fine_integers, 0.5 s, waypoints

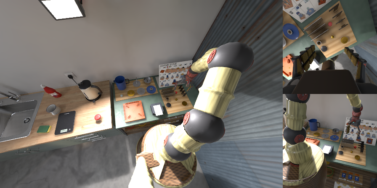R 510 -273 1106, -1 0 -100, -39 -92 0, 108. Base. Camera 45 180 1896, 50 -5 -87, -11 -99 0
50982,-27273,110608,-30771,6324,112,10769,0,0,0

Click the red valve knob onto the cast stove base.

56195,-30060,103066,-27757,14621,-8,4402,3,3,0
